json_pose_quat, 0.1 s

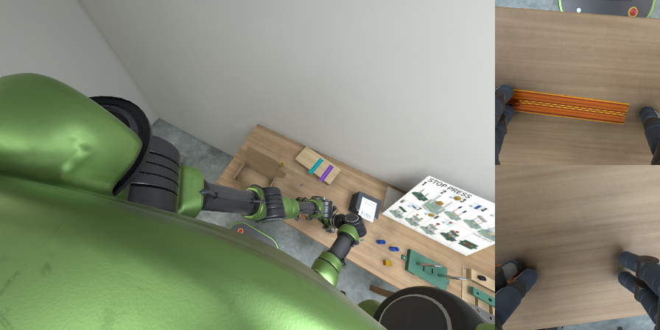R 370 -270 18, 0 -4 -100, -6 -100 4, 86, tips 0 -52 146, 12 51 147, -12 51 147. L 380 -128 13, 0 -1 -100, 6 100 -1, 126, tips 0 75 145, 12 -74 146, -12 -75 146. Base. Camera 84 29 981, 38 21 -90, 48 -88 0
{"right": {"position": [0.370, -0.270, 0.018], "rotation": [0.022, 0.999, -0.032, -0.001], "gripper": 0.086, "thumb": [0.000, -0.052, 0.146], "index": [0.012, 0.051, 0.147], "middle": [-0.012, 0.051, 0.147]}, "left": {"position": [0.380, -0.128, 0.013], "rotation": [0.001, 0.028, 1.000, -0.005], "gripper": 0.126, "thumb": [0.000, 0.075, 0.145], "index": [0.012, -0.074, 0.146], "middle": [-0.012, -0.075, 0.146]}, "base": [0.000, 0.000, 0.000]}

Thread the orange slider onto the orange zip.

{"right": {"position": [0.370, -0.275, 0.017], "rotation": [0.025, 0.999, -0.031, -0.002], "gripper": 0.092, "thumb": [0.000, -0.058, 0.145]}, "left": {"position": [0.377, -0.122, 0.017], "rotation": [0.000, 0.025, 1.000, 0.013], "gripper": 0.124, "thumb": [0.000, 0.072, 0.146], "index": [0.012, -0.070, 0.148], "middle": [-0.012, -0.069, 0.148]}}
